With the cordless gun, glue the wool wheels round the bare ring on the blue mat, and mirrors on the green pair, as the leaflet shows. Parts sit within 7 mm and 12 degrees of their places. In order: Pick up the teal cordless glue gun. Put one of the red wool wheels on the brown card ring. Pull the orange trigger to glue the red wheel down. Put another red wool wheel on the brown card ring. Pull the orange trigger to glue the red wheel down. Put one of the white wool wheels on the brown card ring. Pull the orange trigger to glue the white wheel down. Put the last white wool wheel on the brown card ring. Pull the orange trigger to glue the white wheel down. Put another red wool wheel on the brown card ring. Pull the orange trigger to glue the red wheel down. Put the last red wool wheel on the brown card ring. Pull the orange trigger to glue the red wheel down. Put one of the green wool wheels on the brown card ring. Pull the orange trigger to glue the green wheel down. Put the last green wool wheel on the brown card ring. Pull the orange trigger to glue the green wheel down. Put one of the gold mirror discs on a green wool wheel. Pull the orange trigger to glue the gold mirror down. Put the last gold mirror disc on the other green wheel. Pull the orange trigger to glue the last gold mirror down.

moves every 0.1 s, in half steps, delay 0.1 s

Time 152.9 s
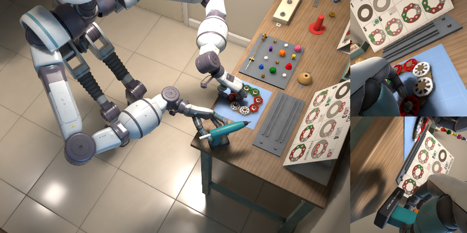C562 R513849409532519407594505534039t526549653i534596656m505621654e383808382 L540868471504600499403504525021t525471633i525414636m508446586e523821594

L500494500m500500496
hold
Lm500500496
hold
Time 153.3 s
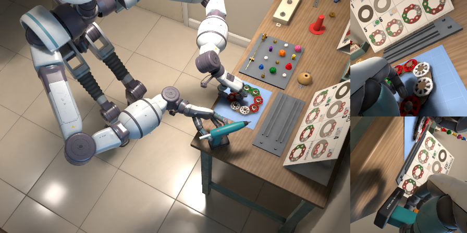C562 R513849409532519407594505534039t526549653i534596656m505621654e383808382 L540868471504600499403504525021t524471633i525414636m509446582e523820594

hold
R500516500498498502500 L500502500m500499498
R500532500495496506500 L500504500
R498538500493496505500 L500506500
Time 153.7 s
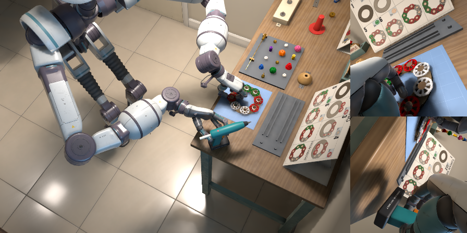C562 R513851409533519407594507535039t526549653i534596656m505621654e383808382 L540868471504600499403504525021t524471633i525414636m509445579e523820594

R500526498496498504500e504504502 L500504500
R500514500
hold
hold
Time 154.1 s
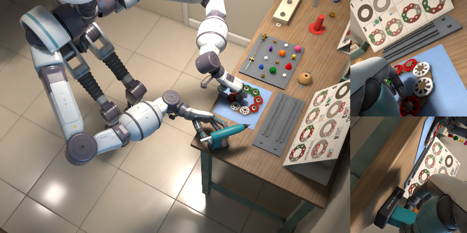C562 R513856409534517407593510536039t525549653i534596656m505621654e384810383 L540869471504600499403504525021t524471634i525414636m509444579e523821594

hold
Rt497491502i500504500m501509500
Rt499481501i500511501
Rt503473502i500513500
R498502500t505463502i499512500
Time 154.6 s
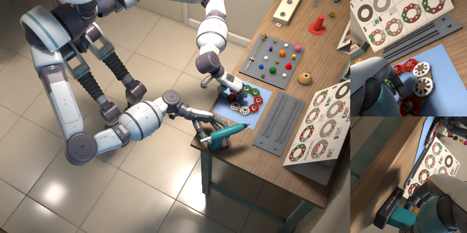C562 R513855409534517407593510536058t524538655i534603656m506629654e383810383 L540869471504600499403504525021t524471634i525414636m509444579e523821594

Rt501467500i498508500m500501500
Rt497474498i497505500
Rt495479496i497504500
R500500500498500502500t497486497i498505500
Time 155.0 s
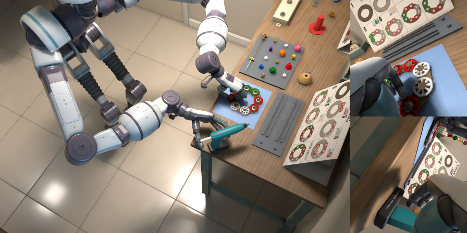C562 R513855409534517408593510536099t527503655i532613656m506630654e383810383 L540869471504600499403504525021t524471634i525414636m509444579e523821594

hold
R500500500500500500500i500505499
Ri500506499
hold
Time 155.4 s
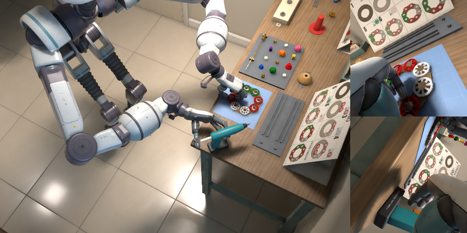C562 R513856409534517407593510536116t524489653i530620656m506630654e383810383 L540869471504600499403504525021t524471634i525414636m509444579e523821594

R500500504 Lt500496499i501506498
R495498516i500503499 Lt500499500i500502500
R489494533 Lt500501500i500499500
R483488553e513506507
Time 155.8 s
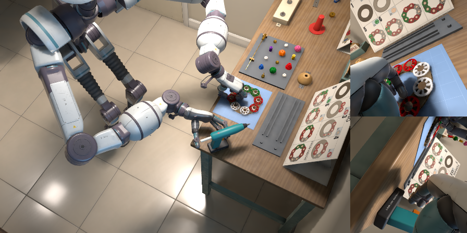C562 R512855410534517407593510536118t524489652i530625655m506630654e384810383 L540869471504600499403504525021t524471634i525414636m509444579e523821594

R478484564e519506510 L500498500t500502500i500498500
R478472568e521504510 L500496500t500503500i499496500m500501504
R478464566e523502510 L500492500t500506502i499493500m500500507
R481462555e523498508 L500486500t497508508i498491506m500499509
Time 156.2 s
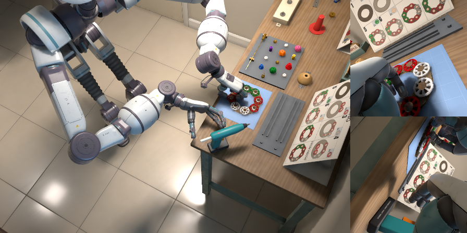C562 R508852422534517408593510536119t524489652i530627654m506630654e386811385 L540868471504600499403504525024t524473634i525412636m509445579e523821594

R486468541 L500480500t496507509i498492509m500500508
R492482521 L500468500t497503505m500501506
L500456504t498501502m500501505
R500500500 L500446522t500501501e508468519
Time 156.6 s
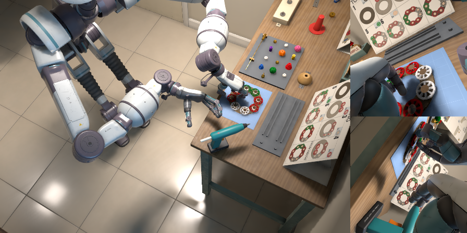C562 R504845431534517408593510536119t524489652i530627654m506630654e390811386 L540863471504600499403504525037t521481642i523402644m508446591e524819593

L500442546t500501501e507456539
L502444566t502501500e502446562
L501452574
L502460568
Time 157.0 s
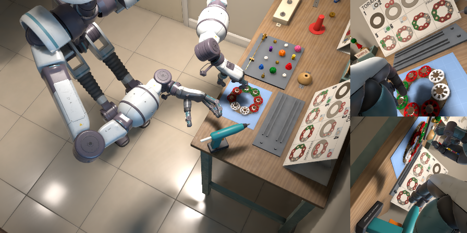C562 R505845431534517407593510536119t524489652i530627654m506630654e390811386 L539853479504600499403504525038t521482643i523402645m508446593e525812601

L501470554
L499484530
hold
hold
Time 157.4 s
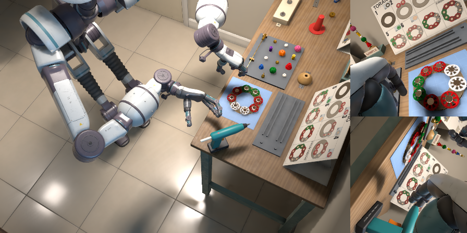C562 R504845431534517407593510536119t524489652i530627654m506630654e390811386 L539846490504600499403504525038t522482643i523402645m508446593e523803613

hold
hold
hold
L502500502
hold
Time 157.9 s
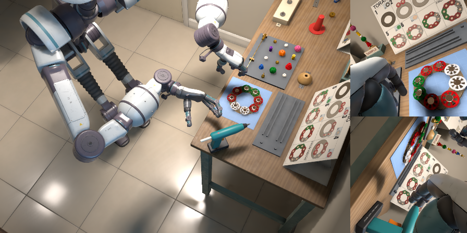C562 R505845431534517407593510536119t524489652i530627654m506630654e390811386 L539846490504600499403504525038t522482643i523402645m508446593e523803613

hold
hold
hold
hold
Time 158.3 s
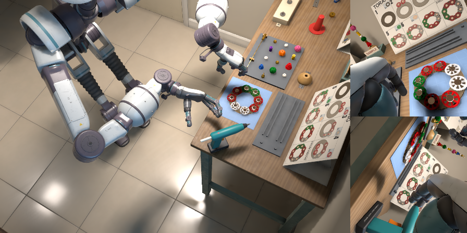C562 R505845431534517407593510536119t524489652i530627654m506630654e390811386 L539846490504600499403504525038t522482643i523402645m508446593e523803613

hold
hold
hold
hold
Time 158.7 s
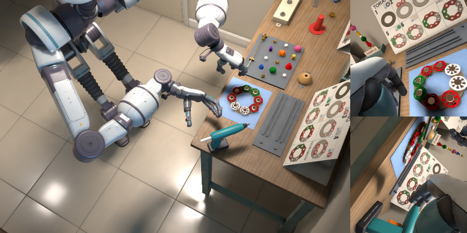C562 R505845431534517407593510536119t524489652i530627654m506630654e390811386 L539846490504600499403504525038t522482643i523402645m508446593e523803613

done
